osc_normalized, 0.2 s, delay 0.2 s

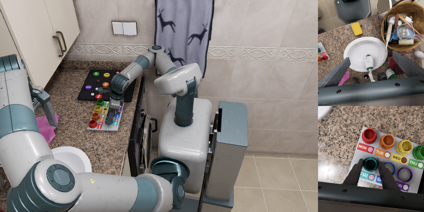R 489 -261 918, 33 11 -94, 31 -95 0, 47. L 476 217 1300, 0 0 -100, 0 100 0, 128. Base. Camera -9 654 1918, 17 -72 -67, -98 -22 -1

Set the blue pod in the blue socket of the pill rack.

[0.019, -0.063, 0.123, 0.000, 0.000, 0.000, 0.27, 0.000, 0.000, 0.000, 0.000, 0.000, 0.000, -1.00, 0.000, 0.000, 0.000]
